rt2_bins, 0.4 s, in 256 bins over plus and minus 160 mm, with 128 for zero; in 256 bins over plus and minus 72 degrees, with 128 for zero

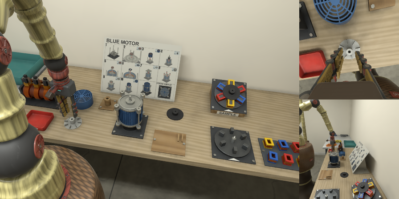R 383 270 872, 0 0 -100, 23 -97 0, 37. Base. Camera -72 -399 1614, 66 36 -66, 51 -86 4

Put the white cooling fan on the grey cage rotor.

0 128 127 106 128 128 116 183 128 128 128
